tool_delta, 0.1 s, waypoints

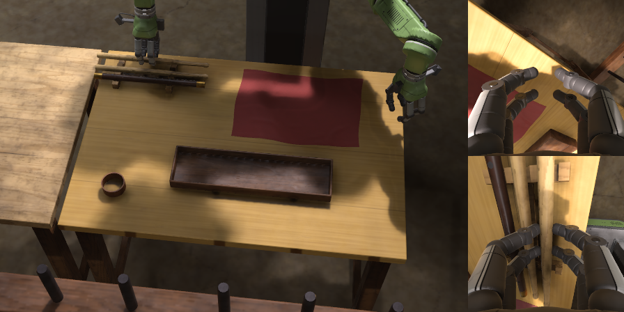R -269 1549 1415, -3 97 -25, 11 26 96, 13, tips 18 -14 146, 18 15 146, -18 14 146, -18 -14 146. L 446 1500 1176, 0 100 0, 45 0 -89, 22, tips 18 19 147, 18 -19 146, -18 -19 147, -18 19 147. Base. Camera 1589, -1 83 56, 100 1 0

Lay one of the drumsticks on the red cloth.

R512450488483500502488t500511495i500484494m500485494r500515494 L500500500500500500499t500500500i500500500m500500499r500500499 B500501500
